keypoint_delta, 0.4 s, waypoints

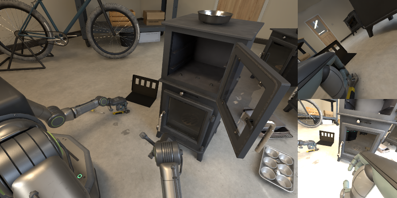R 50 625 461, -34 91 25, 58 0 81, 19, tips 20 30 128, 20 82 130, 7 52 88, -12 47 79, -26 46 71. L -173 887 1054, 29 93 23, -72 37 -58, 0, tips 25 -53 96, 21 -57 148, 7 -52 89, -12 -48 79, -27 -46 71. Camera 921, 2 59 81, 100 -3 0

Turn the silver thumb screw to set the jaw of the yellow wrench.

R500500500504499504498499497t500500500i500500500m500500500r500500500l500501500 L499512500500499499500499499t500500501i499500500m500500500r500500500l500500501
